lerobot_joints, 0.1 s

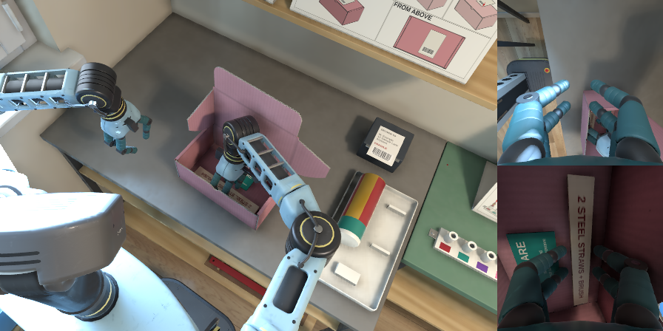R joints 82 3 -93 68 -83 89 67, 439 46 24, -24 1 -97, -97 2 24, 37, tips 18 -26 131, 19 27 131, -19 27 131, -19 -27 131. L joints 112 81 -94 137 -81 95 56, 356 268 176, 14 0 -99, 99 1 14, 29, tips 19 22 131, 19 -23 131, -19 -22 131, -19 22 131. Torso joints 604. Base. Camera 89 -206 940, 42 23 -88, 56 -83 5
{"right_j1.pos": 82.5, "right_j2.pos": 2.9, "right_j3.pos": -93.4, "right_j4.pos": 68.5, "right_j5.pos": -82.8, "right_j6.pos": 89.0, "right_j7.pos": 66.6, "right_grip.pos": 33, "right_thumb_x.pos": 18.4, "right_thumb_y.pos": -26.5, "right_thumb_z.pos": 130.7, "right_index_x.pos": 18.6, "right_index_y.pos": 26.8, "right_index_z.pos": 131.1, "right_middle_x.pos": -18.6, "right_middle_y.pos": 26.9, "right_middle_z.pos": 131.1, "right_ring_x.pos": -18.6, "right_ring_y.pos": -26.6, "right_ring_z.pos": 130.7, "left_j1.pos": 112.0, "left_j2.pos": 80.7, "left_j3.pos": -94.1, "left_j4.pos": 136.5, "left_j5.pos": -81.4, "left_j6.pos": 95.2, "left_j7.pos": 56.4, "left_grip.pos": 26, "left_thumb_x.pos": 18.9, "left_thumb_y.pos": 22.2, "left_thumb_z.pos": 131.0, "left_index_x.pos": 18.6, "left_index_y.pos": -22.5, "left_index_z.pos": 131.3, "left_middle_x.pos": -18.6, "left_middle_y.pos": -22.5, "left_middle_z.pos": 131.1, "left_ring_x.pos": -18.6, "left_ring_y.pos": 22.3, "left_ring_z.pos": 131.3, "t1.pos": 604.1, "forward.pos": 0.0, "left.pos": 0.0, "turn_left.pos": 0.0}

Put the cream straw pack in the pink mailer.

{"right_j1.pos": 84.9, "right_j2.pos": 3.5, "right_j3.pos": -91.8, "right_j4.pos": 69.9, "right_j5.pos": -81.1, "right_j6.pos": 91.4, "right_j7.pos": 67.6, "right_grip.pos": 37, "right_thumb_x.pos": 18.4, "right_thumb_y.pos": -29.9, "right_thumb_z.pos": 131.5, "right_index_x.pos": 18.6, "right_index_y.pos": 26.9, "right_index_z.pos": 131.4, "right_middle_x.pos": -18.6, "right_middle_y.pos": 27.4, "right_middle_z.pos": 131.1, "right_ring_x.pos": -18.6, "right_ring_y.pos": -31.5, "right_ring_z.pos": 131.4, "left_j1.pos": 112.1, "left_j2.pos": 80.8, "left_j3.pos": -94.0, "left_j4.pos": 136.6, "left_j5.pos": -81.4, "left_j6.pos": 95.2, "left_j7.pos": 56.5, "left_grip.pos": 26, "left_thumb_x.pos": 18.9, "left_thumb_y.pos": 22.8, "left_thumb_z.pos": 131.7, "left_index_x.pos": 18.6, "left_index_y.pos": -22.7, "left_index_z.pos": 131.5, "left_middle_x.pos": -18.6, "left_middle_y.pos": -22.9, "left_middle_z.pos": 131.2, "left_ring_x.pos": -18.6, "left_ring_y.pos": 22.5, "left_ring_z.pos": 131.5, "t1.pos": 604.0, "forward.pos": 0.0, "left.pos": -0.1, "turn_left.pos": 0.0}
